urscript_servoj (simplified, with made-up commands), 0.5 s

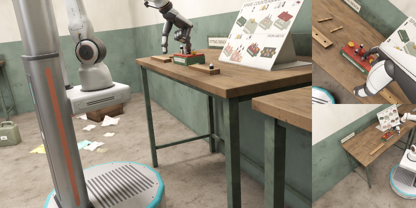R joints 43 -16 129 15 57 -67, 414 -191 945, -10 10 -99, 99 -8 -11, 79, tips 21 6 177, 40 155 173, 8 57 91, -14 54 84, -31 53 77. Torso joints 400. Base. Camera -375 -1227 1058, 50 82 -28, 83 -55 -11
servoj([0.7433, -0.2715, 2.2455, 0.2547, 0.9862, -1.1698])
rq_move(107)
set_thumb([0.021, 0.006, 0.177])
set_index([0.040, 0.155, 0.173])
set_middle([0.008, 0.057, 0.091])
set_ring([-0.014, 0.054, 0.084])
set_little([-0.031, 0.053, 0.077])
set_torso([0.400])
set_base([0.000, 0.000, 0.0000])

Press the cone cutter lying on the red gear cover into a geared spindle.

servoj([0.7495, -0.2612, 2.2405, 0.2577, 0.9866, -1.1828])
set_index([0.041, 0.156, 0.172])
set_middle([0.007, 0.057, 0.091])
set_little([-0.031, 0.054, 0.078])
set_base([0.000, 0.000, 0.0002])
